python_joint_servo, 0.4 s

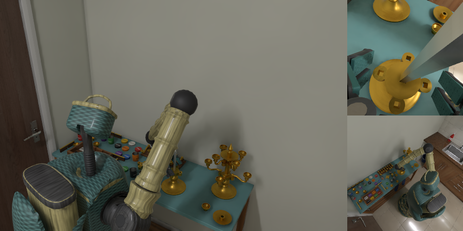R joints 143 0 44 120 -63 -73 157, 572 -26 130, 19 -59 -79, -95 -31 0, 105. Torso joints 518. Camera -463 -869 1174, 68 57 -46, 66 -75 4
arm.servo_j([2.499, -0.006, 0.772, 2.091, -1.108, -1.272, 2.739])
arm.gripper.move(0.105)
torso.move(0.518)

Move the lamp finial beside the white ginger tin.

arm.servo_j([2.551, -0.002, 0.882, 2.051, -1.041, -1.339, 2.656])
arm.gripper.move(0.104)
